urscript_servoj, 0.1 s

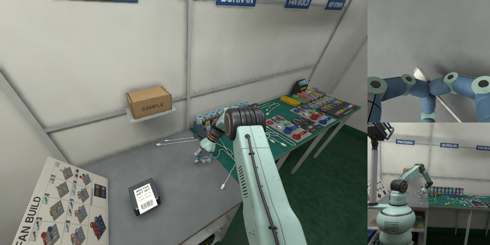R joints 29 52 75 33 67 40, 504 -173 38, -2 52 -86, 2 -86 -52, 0, tips 0 -7 131, 8 4 132, -8 4 132. Torso joints 266. Base. Camera 50 169 731, 71 -38 -59, -47 -88 0
servoj([0.5128, 0.9131, 1.3036, 0.5780, 1.1774, 0.6978])
rq_move(254)
set_thumb([0.000, -0.007, 0.131])
set_index([0.008, 0.004, 0.132])
set_middle([-0.008, 0.004, 0.132])
set_torso([0.266])
set_base([0.000, 0.000, 0.0000])

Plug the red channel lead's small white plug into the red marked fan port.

rq_move(255)
set_thumb([0.000, -0.002, 0.128])
set_index([0.000, 0.000, 0.126])
set_middle([0.001, 0.000, 0.126])
set_base([0.000, 0.000, 0.0004])
